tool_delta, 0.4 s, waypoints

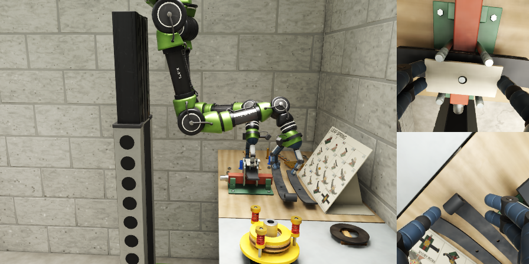R 336 416 1165, -12 99 -3, -73 -7 68, 54, tips 0 -36 146, 12 35 147, -12 35 147. L 242 459 1383, 0 100 2, -6 2 -100, 84, tips 0 51 145, 12 -51 146, -12 -51 146. Base. Camera 1435, 0 23 97, 100 -1 0

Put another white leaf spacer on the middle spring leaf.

R500500500500500500499t500500500i500501500m500500500 L500500520500500500485t500483499i500515500m500515500 B500500500
